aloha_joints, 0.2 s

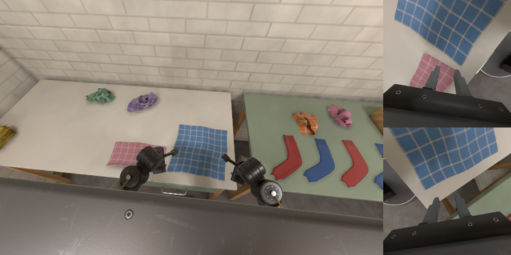R joints -13 12 -20 125 -17 -92 -34, 345 -184 897, 31 0 -95, 91 -28 29, 36. L joints -10 15 -28 124 -3 -92 -41, 352 174 898, 30 -2 -95, -92 -25 -29, 34. Torso joints 915. Base. Head 6 57. Camera 118 7 1597, 54 5 -84, 10 -99 0
[-0.170, 0.258, -0.490, 2.157, -0.049, -1.613, -0.719, 0.31, -0.222, 0.204, -0.355, 2.174, -0.288, -1.609, -0.588, 0.33, 0.915, 0.000, 0.000, 0.000, 0.100, 0.999]

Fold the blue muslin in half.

[-0.103, 0.142, -0.416, 2.050, -0.051, -1.664, -0.901, 0.35, -0.157, 0.100, -0.288, 2.081, -0.274, -1.666, -0.753, 0.35, 0.915, 0.000, 0.000, 0.001, 0.101, 0.999]
